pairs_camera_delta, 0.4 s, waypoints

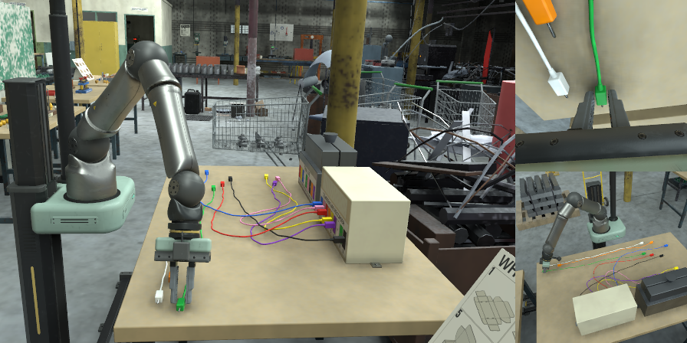R -157 259 961, -3 99 -13, 100 3 2, 19. Base. Camera 533, 3 -96 -27

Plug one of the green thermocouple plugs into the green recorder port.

position x=+0 y=+1 z=+0 rotation rx=-0.1 ry=+0.5 rz=+0.1 grip=-19 | base forward=+0 left=+0 turn_left=+0.0
